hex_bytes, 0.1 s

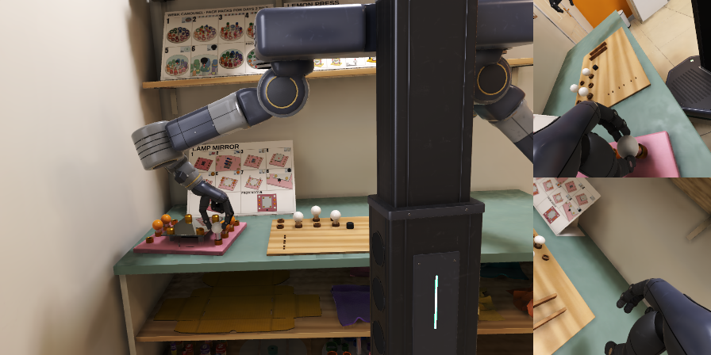R 530 206 1262, -5 99 13, -33 -14 93, 50, tips 15 14 124, 24 79 126, 6 79 125, -10 41 66, -22 39 60. L -173 382 1194, -1 100 0, -99 -1 -12, 26, tips 15 -26 124, 24 -67 125, 6 -67 125, -10 -43 56, -22 -42 51. Base. Camera 460, -1 20 98, 100 6 0

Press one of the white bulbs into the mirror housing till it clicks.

8008008008008008007AE8008008008008008008008008008008008008008008007FC7FD820800800800E26800800800800800800800800800800800800800800800800800800
